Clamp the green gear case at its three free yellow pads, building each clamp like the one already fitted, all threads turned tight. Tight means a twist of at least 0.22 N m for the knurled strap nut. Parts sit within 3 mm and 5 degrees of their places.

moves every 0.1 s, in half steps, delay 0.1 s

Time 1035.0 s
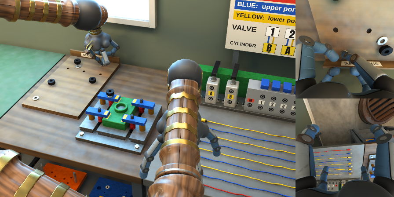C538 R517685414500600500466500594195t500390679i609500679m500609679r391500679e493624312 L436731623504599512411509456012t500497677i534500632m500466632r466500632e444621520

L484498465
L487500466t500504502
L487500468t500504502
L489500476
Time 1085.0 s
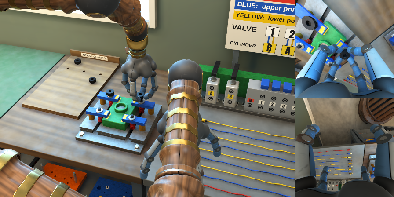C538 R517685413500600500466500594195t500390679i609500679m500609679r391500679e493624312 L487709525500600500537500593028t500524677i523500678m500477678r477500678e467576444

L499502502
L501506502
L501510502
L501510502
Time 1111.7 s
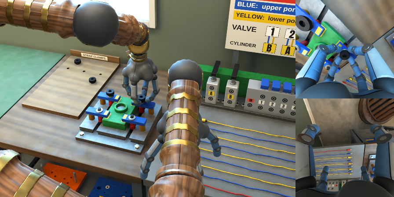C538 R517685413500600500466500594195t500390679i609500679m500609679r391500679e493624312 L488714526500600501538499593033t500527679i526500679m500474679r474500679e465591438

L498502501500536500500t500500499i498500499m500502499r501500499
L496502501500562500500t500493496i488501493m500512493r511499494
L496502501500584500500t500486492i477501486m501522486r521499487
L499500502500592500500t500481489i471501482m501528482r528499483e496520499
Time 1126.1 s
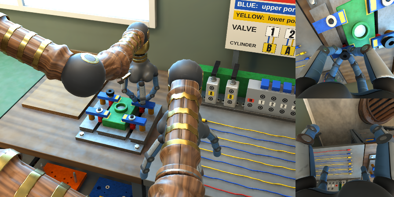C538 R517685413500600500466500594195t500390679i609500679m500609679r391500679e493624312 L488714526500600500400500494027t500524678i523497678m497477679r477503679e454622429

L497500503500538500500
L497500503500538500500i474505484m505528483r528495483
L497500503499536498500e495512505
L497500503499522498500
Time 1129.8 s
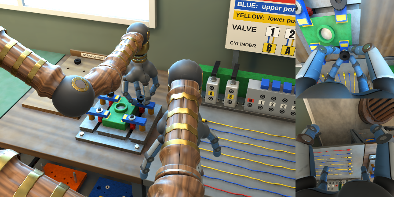C538 R517685413500600500466500594195t500390679i609500679m500609679r391500679e493624312 L488715526500600500465500594036t500528678i528493678m494473678r473506677e446638430

Lt500501500i501504501m503498501r498497501
Li502505501m504498501r498496501
Lt500502501i502504501m504499501r499496501
hold
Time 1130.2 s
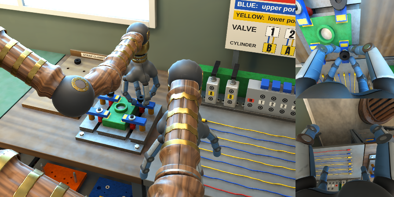C538 R517685413500600500466500594195t500390679i609500679m500609679r391500679e493624312 L488715526500600500465500594039t500529678i529497678m498470678r471502678e446638430

L496496501i501502500
L496484501r499499500e509488502
L495470503500498500500i500501500e510482499
L484452517500488500500e517476508
L468444533500474500500e524472519
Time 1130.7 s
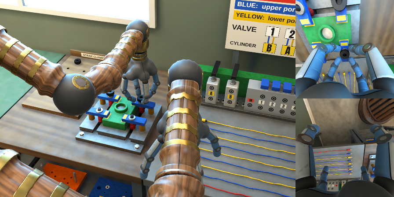C538 R517685413500600500466500594195t500390679i609500679m500609679r391500679e493624312 L487711526500600500465500594041t500530679i530500679m499470679r470500678e447636430

L449468551500448500500e527474532
L440500563498424501500e526480545
L438514564498414501500e524482550
L443514559500414500500e523478548
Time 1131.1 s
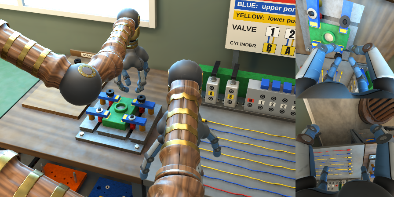C538 R517685413500600500466500594195t500390679i609500679m500609679r391500679e493624312 L478705536500600500433500574041t500530679i530500679m500470679r470500678e452631435

L448514553500414500500e523476546
L451512550500414500500e521478548
L451512548501414502500e517480549
L453512548501414502500e517478549
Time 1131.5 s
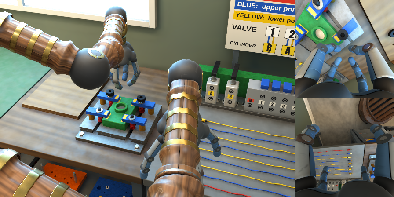C538 R517685413500600500466500594195t500390679i609500679m500609679r391500679e493624312 L467708548501600499402501517041t500530679i530500679m500470679r470500678e457626445

L455512547500414500500e516478554
L455512547500414500500e513482557
L453512548501412502500e511482557
L453512548501412502500e509480558
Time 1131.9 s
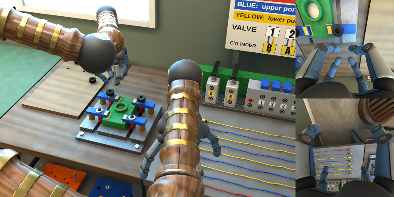C538 R517685413500600500466500594195t500390679i609500679m500609679r391500679e493624312 L457711558500600499412500453041t500530679i530500679m500470679r470500678e460621457

L455512547500414500500e508480560
L453512548500414500500e504484563
L449514551500414500500e501486566
L448514553502414499500e498486569
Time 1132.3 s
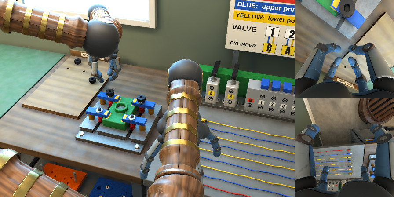C538 R517685413500600500466500594195t500390679i609500679m500609679r391500679e493624312 L447714568500600499460499409041t500530679i530500679m500470679r470500678e462616470

L443514557502414501500e493488574
L441516559501416502500e488494578
L448526553500428500500e482506573
L457534542502446499500e482512557
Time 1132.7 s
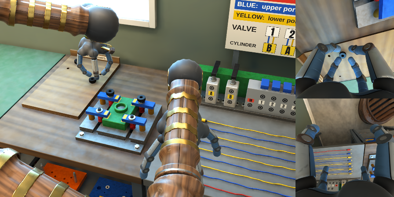C538 R517685413500600500466500594195t500390679i609500679m500609679r391500679e493623312 L435718581500600499524499403041t500530679i530500679m500470679r470500678e460613486

L475532523502472499500e486514533
L489522507502492499500
L498510499
hold
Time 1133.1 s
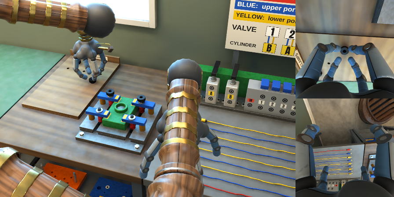C538 R517685414500600500466500594195t500390679i609500679m500609679r391500679e493624312 L429725587500600499548499412041t500530679i530500679m500470679r470500678e457616495

hold
L498500499500500500500
hold
L496506501
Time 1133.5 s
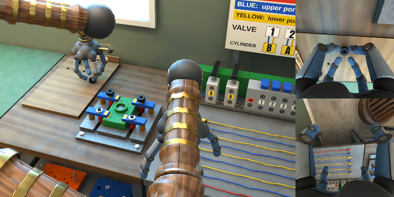C538 R517685413500600500466500594195t500390679i609500679m500609679r391500679e493624312 L429725587500600500547500412041t500530679i530500679m500470679r470500678e457616495

L495512503
L496520501
L498524499
L499518498
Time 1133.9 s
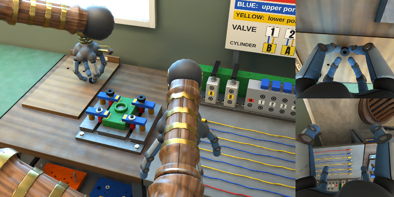C538 R517685413500600500466500594195t500390679i609500679m500609679r391500679e493624312 L429728587500600499548499412041t500530679i530500679m500470679r470500678e456618495

L500510500
hold
L498500499
hold
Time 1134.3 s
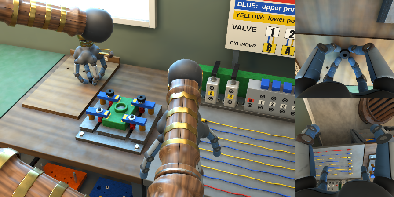C538 R517685413500600500466500594195t500390679i609500679m500609679r391500679e493624312 L429731587500600500548500412041t500530679i530500679m500470679r470500678e455620496

hold
hold
hold
L499498498
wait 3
Lt500495500i496500500m500505500r504500500
hold
Lt500494500i495500500m500505500r504500500
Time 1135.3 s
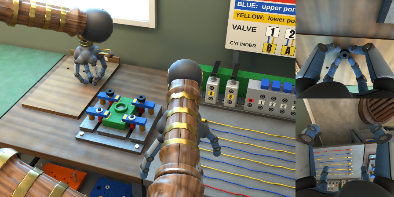C538 R517685413500600500466500594195t500390679i609500679m500609679r391500679e493624312 L429731587500600500547500412039t500529679i530500679m500471679r470500678e455620495

Lt500495500i495500500m500505500r504500500
Lt500500499i495500500m500505500r504500501
Lt500501499i500500499m501501499r504500500
Lt500494498i494500498m501506497r504500498
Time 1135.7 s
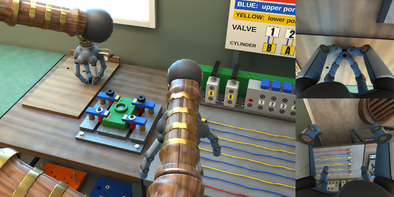C538 R517685413500600500466500594195t500390679i609500679m500609679r391500679e493624312 L429731587500600500547500412031t500525680i525500680m499475680r475500679e455620495

Lt500485494i484500491m501516491r514500491
Lt500480490i474500485m500526485r523500486
Lt500485492i478500488m500522488r519501489
L498490499r518501490
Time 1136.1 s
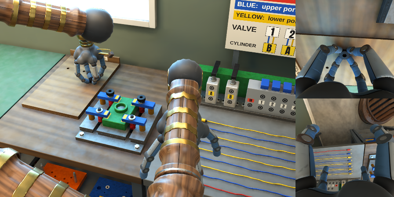C538 R517685413500600500466500594195t500390679i609500679m500609679r391500679e493624312 L429731587500600500547500412028t500523679i524500678m500476679r477499678e455620495

L499478496i480501489
L501456489500498500500e515472488
L504428476500492500500e524454475
L509420456500472500500t500483491i477501487m501525486r521501488e531442454
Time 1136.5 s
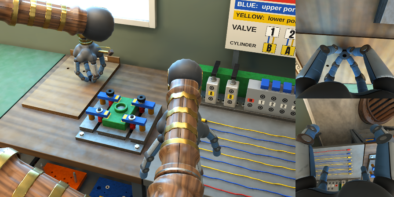C538 R517685414500600500466500594195t500390679i609500679m500609679r391500679e493624312 L429727586500600500548500412028t500523679i524499678m499476679r477500678e457617494

L514434430501442502500t500481490i474501485m501527485r524501486e533438437
L517456417500420500500t500480488i472501483m501530482r526501484e529444430
L519474414498412501500e524446434
L515486417498412501500e518450437
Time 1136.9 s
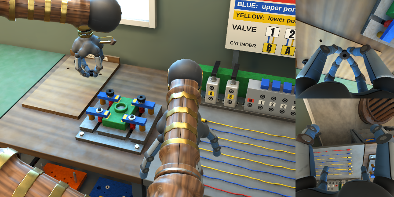C538 R517685413500600500466500594195t500390679i609500679m500609679r391500679e493623312 L432713573501600501578500437027t500523679i524500678m499476679r477500678e464604481

L517490423498412501500t500480489m501529483e514454443
L516492427498412501500e511448449
L514492428498412501500e509448454
L514492428500412500500e506450451
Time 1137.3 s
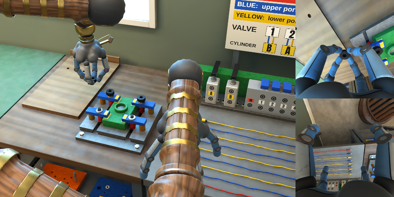C538 R517685413500600500466500594195t500390679i609500679m500609679r391500679e493624312 L437711556500600501600500499027t500523679i524500678m499476679r477500678e467593469

L514492428500410500500e503452449
L516492427498410501500e502444454
L515492426498412501500e499444457
L517490423498412501500e496440455
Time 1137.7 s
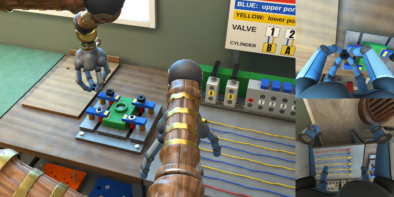C538 R517685413500600500466500594195t500390679i609500679m500609679r391500679e493624312 L440709540500600501578499563027t500523679i524500678m499476679r477500678e468581458

L517492417500412500500e493438456
L517496417500420500500e490448455
L516498421498432501500
L511502439498452501500
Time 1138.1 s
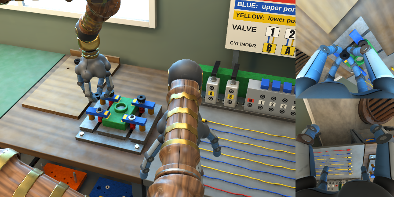C538 R517685413500600500466500594195t500390679i609500679m500609679r391500679e493624312 L445708522500600501524499597027t500523679i524500678m499476679r477500678e467568447

L505508464498476501500
L500510485498492501500
L499506496
hold
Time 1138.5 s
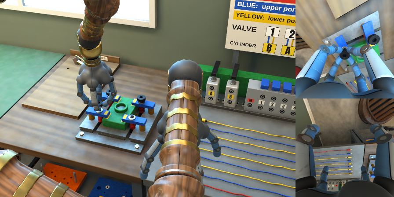C538 R517685413500600500466500594195t500390679i609500679m500609679r391500679e493624312 L447709513500600501501500600027t500523679i524500678m499476679r477500678e466564442

hold
hold
hold
hold
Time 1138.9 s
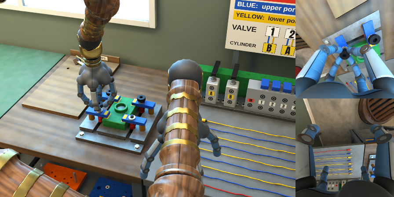C538 R517685413500600500466500594195t500390679i609500679m500609679r391500679e493624312 L447709513500600500501500600027t500523679i524500678m499476679r477500678e466565442

L497500503
hold
hold
hold
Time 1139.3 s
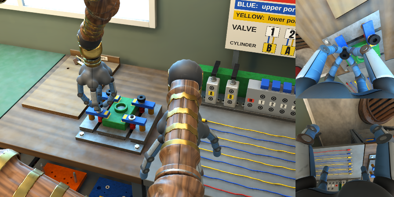C538 R517685413500600500466500594195t500390679i609500679m500609679r391500679e493624312 L447710513500600500501500600027t500523679i524500678m499476679r477500678e466565442

L497502503
L497506503501500498500
L497508503
L497510503
L499508502
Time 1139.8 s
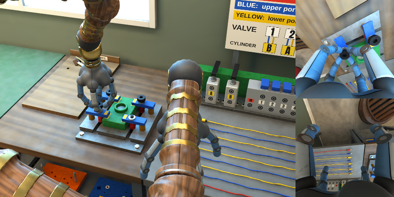C538 R517685413500600500466500594195t500390679i609500679m500609679r391500679e493624312 L447711513500600501501499600027t500523679i524500678m499476679r477500678e466566442

L498506501
L498504501
hold
hold
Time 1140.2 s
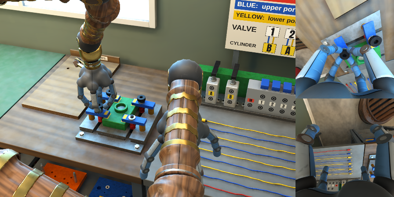C538 R517685413500600500466500594195t500390679i609500679m500609679r391500679e493624312 L447712513500600501501499600027t500523679i523500678m499476679r477500678e466567443

L498504501500516500500
L498506501500538500500
L496506501500566500500
L496506501500592500500i472502484m503529483r526500484
